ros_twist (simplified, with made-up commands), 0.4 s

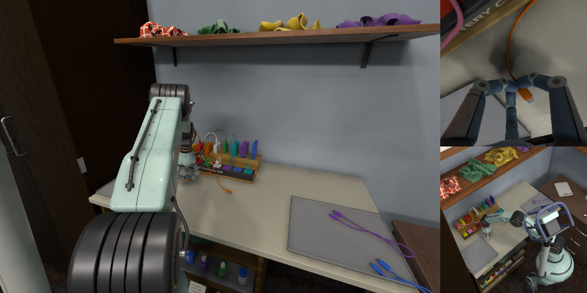R 564 282 16, -2 1 -100, -83 -56 1, 2, tips 0 1 133, 14 6 133, -11 1 132. Base. Camera -150 -185 551, 85 35 -40, 38 -93 0

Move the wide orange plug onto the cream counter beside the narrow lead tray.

twist: {linear: {x: 0.001, y: -0.001, z: -0.016}, angular: {x: 0.00, y: 0.00, z: 0.00}}
gripper: {position: 0.000}
thumb: {thumb_x: 0.000, thumb_y: 0.000, thumb_z: 0.000}
index: {index_x: 0.000, index_y: 0.000, index_z: 0.000}
middle: {middle_x: 0.000, middle_y: 0.000, middle_z: 0.000}
cmd_vel: {linear: {x: 0.000, y: 0.000}, angular: {z: 0.000}}
